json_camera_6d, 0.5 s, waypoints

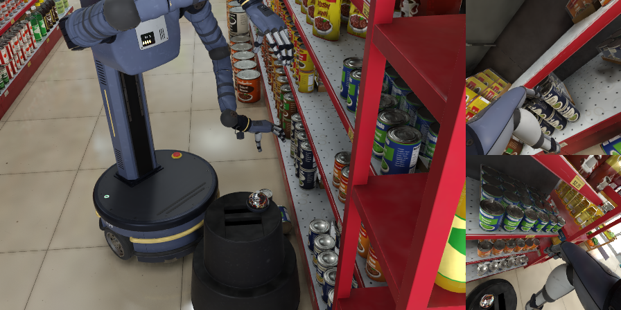R 108 -275 1268, 4 83 56, 74 35 -57, 96, tips 15 -12 123, 21 106 124, 4 106 125, -13 107 122, -28 104 102. L 160 -45 1944, 40 68 61, -91 40 14, 91, tips 15 6 124, 21 -100 125, 4 -100 125, -12 -100 122, -28 -100 104. Camera 1466, -4 -83 -56
{"right": {"position": [0.108, -0.275, 1.268], "rotation": [0.671, -0.437, 0.598, 0.740, 0.354, -0.572], "gripper": 0.096, "thumb": [0.015, -0.012, 0.123], "index": [0.021, 0.106, 0.124], "middle": [0.004, 0.106, 0.125], "ring": [-0.013, 0.107, 0.122], "little": [-0.028, 0.104, 0.102]}, "left": {"position": [0.160, -0.045, 1.944], "rotation": [0.147, 0.612, -0.777, -0.906, 0.399, 0.142], "gripper": 0.091, "thumb": [0.015, 0.006, 0.124], "index": [0.021, -0.100, 0.125], "middle": [0.004, -0.100, 0.125], "ring": [-0.012, -0.100, 0.122], "little": [-0.028, -0.100, 0.104]}}

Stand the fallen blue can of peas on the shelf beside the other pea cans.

{"right": {"position": [0.113, -0.169, 1.340], "rotation": [0.672, -0.437, 0.598, 0.740, 0.354, -0.572], "gripper": 0.096, "thumb": [0.015, -0.012, 0.123], "index": [0.021, 0.106, 0.124], "middle": [0.004, 0.106, 0.125], "ring": [-0.013, 0.107, 0.122], "little": [-0.028, 0.104, 0.102]}, "left": {"position": [0.165, 0.062, 2.017], "rotation": [0.148, 0.612, -0.777, -0.906, 0.399, 0.141], "gripper": 0.090, "thumb": [0.015, 0.006, 0.125], "index": [0.021, -0.100, 0.125], "middle": [0.004, -0.100, 0.125], "ring": [-0.013, -0.100, 0.122], "little": [-0.028, -0.100, 0.104]}}
